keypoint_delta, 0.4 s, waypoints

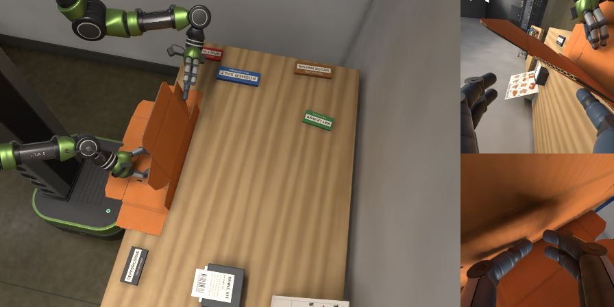R -238 1178 518, 79 51 34, -7 -47 88, 13, tips 0 -15 145, 12 15 146, -12 15 146. L -114 987 692, -11 14 -98, -20 97 16, 105, tips 0 61 146, 12 -60 147, -12 -61 147. Base. Camera 1200, 2 91 42, 100 -2 0

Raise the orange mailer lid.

R500506499499510489497495514t500485504i500500500m500500500 L460531486486519521479533494t500500500i500500500m500500500 B500500500
